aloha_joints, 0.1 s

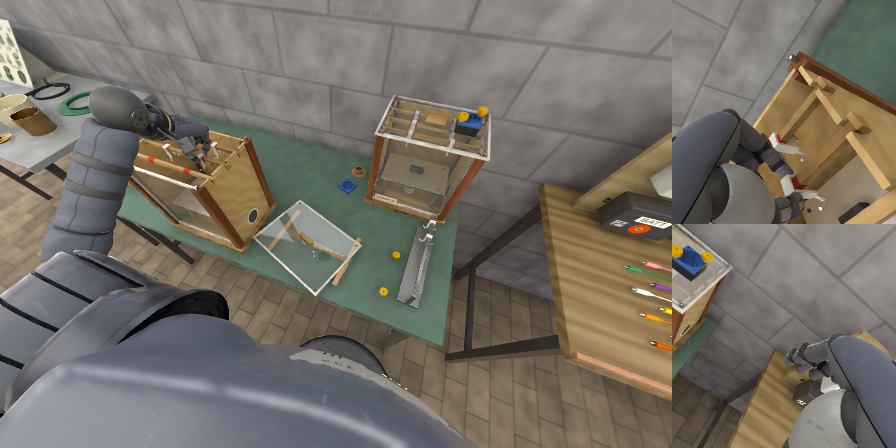R joints -7 125 28 102 111 -65 29, 496 -355 1274, 0 0 -100, 100 0 0, 96, tips 15 -12 123, 21 106 124, 4 106 125, -13 107 122, -28 104 102. L joints -5 55 33 117 48 -87 -7, 437 533 1024, 3 32 -95, -100 4 -1, 5, tips 15 -33 125, 16 -61 125, 7 -45 63, -10 -43 56, -22 -42 51. Torso joints 720. Base. Head 21 56. Camera 116 25 1418, 52 20 -83, 36 -93 0
[-0.095, 0.962, 0.571, 2.040, 0.830, -1.523, -0.127, 0.05, 0.015, -0.033, 0.125, 0.016, -0.061, 0.125, 0.007, -0.045, 0.063, -0.010, -0.043, 0.056, -0.022, -0.042, 0.051, -0.121, 2.178, 0.483, 1.789, 1.941, -1.137, 0.501, 1.00, 0.015, -0.012, 0.123, 0.021, 0.106, 0.124, 0.004, 0.106, 0.125, -0.013, 0.107, 0.122, -0.028, 0.104, 0.102, 0.720, 0.000, 0.000, 0.000, 0.365, 0.985]

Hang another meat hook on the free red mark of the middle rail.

[-0.102, 0.953, 0.568, 2.038, 0.821, -1.512, -0.131, 0.00, 0.016, -0.045, 0.121, 0.017, -0.049, 0.121, 0.007, -0.045, 0.063, -0.010, -0.043, 0.056, -0.022, -0.042, 0.050, -0.122, 2.178, 0.484, 1.788, 1.941, -1.137, 0.502, 1.00, 0.015, -0.012, 0.123, 0.021, 0.106, 0.124, 0.004, 0.106, 0.125, -0.013, 0.107, 0.122, -0.028, 0.104, 0.102, 0.720, 0.000, 0.000, 0.000, 0.363, 0.984]
